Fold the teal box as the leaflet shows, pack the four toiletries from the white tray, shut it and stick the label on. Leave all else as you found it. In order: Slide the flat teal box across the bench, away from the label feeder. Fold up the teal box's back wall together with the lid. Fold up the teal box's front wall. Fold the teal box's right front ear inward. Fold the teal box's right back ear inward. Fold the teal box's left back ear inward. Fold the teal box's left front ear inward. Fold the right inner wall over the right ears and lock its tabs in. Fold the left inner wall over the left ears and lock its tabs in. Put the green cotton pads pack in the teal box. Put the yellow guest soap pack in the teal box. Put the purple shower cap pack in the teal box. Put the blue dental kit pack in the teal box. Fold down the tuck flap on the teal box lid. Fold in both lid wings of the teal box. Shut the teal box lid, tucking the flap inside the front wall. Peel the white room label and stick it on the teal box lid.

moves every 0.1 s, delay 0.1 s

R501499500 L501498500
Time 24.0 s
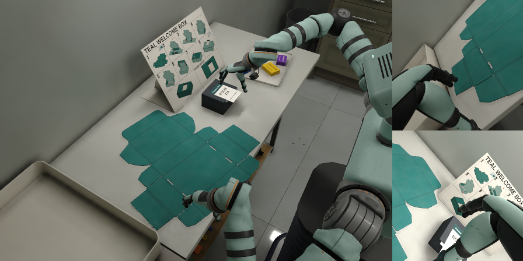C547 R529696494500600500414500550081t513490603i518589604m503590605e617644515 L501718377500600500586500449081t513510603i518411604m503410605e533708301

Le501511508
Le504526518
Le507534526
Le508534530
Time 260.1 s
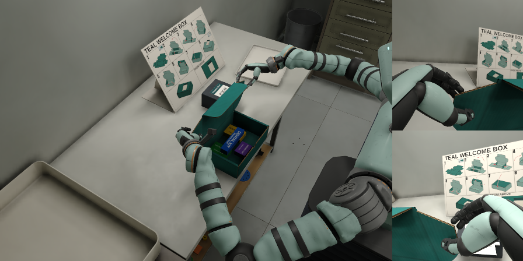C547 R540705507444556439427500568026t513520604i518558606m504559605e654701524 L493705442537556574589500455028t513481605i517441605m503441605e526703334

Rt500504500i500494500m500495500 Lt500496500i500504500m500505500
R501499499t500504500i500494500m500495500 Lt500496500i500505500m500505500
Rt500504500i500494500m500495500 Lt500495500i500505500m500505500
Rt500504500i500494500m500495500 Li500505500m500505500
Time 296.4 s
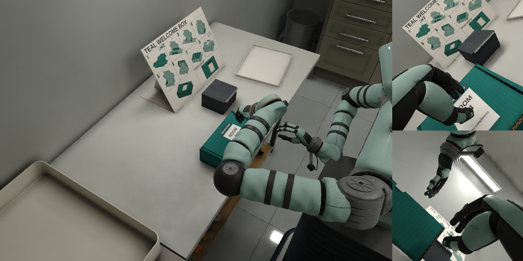C547 R577733472416533544471405515018t512523605i518555605m503553604e657723511 L541716466506599514572506431026t513480605i518441605m503441605e519677377

R521490537e529466520
R513493522
hold
R500499500
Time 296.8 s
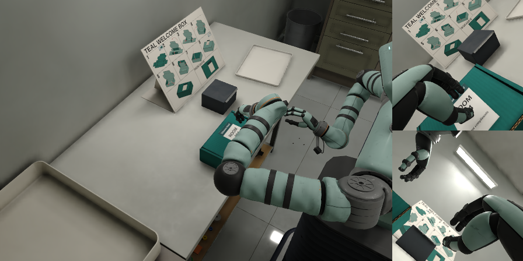C547 R585730487416532544471405515019t512523605i518555605m504555605e669710519 L541716466506599514572506431026t513480605i518441605m503441605e519677377

hold
hold
hold
R501499498
L500499498
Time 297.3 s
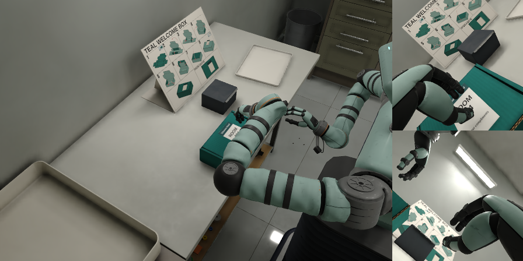C547 R585730487417532545472405515019t512523605i518555605m504555605e669710519 L541716466506599514572505431026t513480605i518441605m503441605e519677377

hold
hold
hold
L500507496500499500500
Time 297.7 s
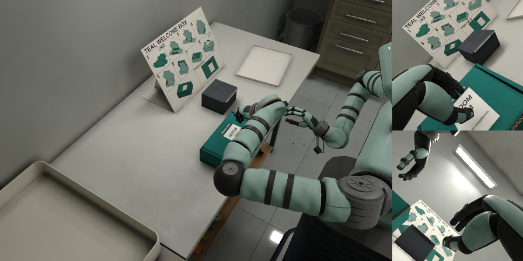C547 R585730487417532545472405515019t512523605i518555605m504555605e669710519 L541716465506599514572506431026t513480605i518441605m503441605e519677377

L500516493
L500519492
R500498498 L501519493500499500500
L501517496
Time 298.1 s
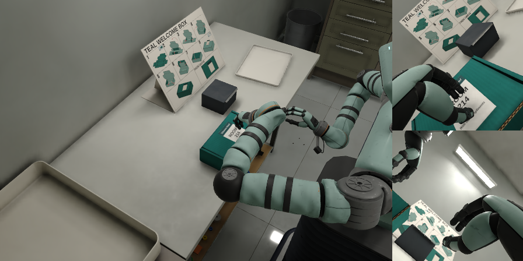C547 R585730487417532545472405515019t512523605i518555605m504555605e669710519 L540723463506599514573505432026t513480605i518441605m503441605e519681375

L501515498
L500512499
L501509499
L501507499
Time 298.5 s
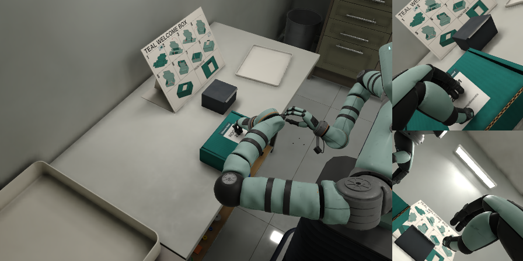C547 R585730487417532545472405515019t512523605i518555605m504555605e669710519 L540729463505599514574506433026t513480605i518441605m503441605e520686375

hold
Lt500501500m500501501
hold
L500507499500500500500m500501501
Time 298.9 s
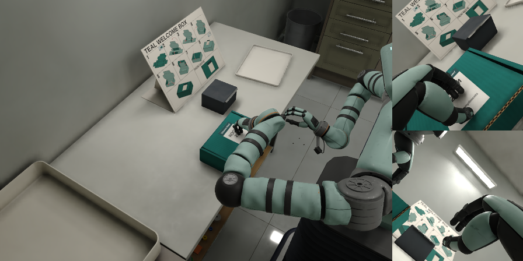C547 R585730486417532545472405515019t512523605i518555605m504555605e669710519 L541729463505599514574506433026t513480604i518441605m503441604e520686375

hold
hold
Rt500495500i500505500m500505500 L500495499t500508501i500493500m500493502
Rt500490500i500511500m500511500 L499483498t500510501m500492502
Rt500486500i500514500m500514500 L494473493499500498500t500507500i500495500
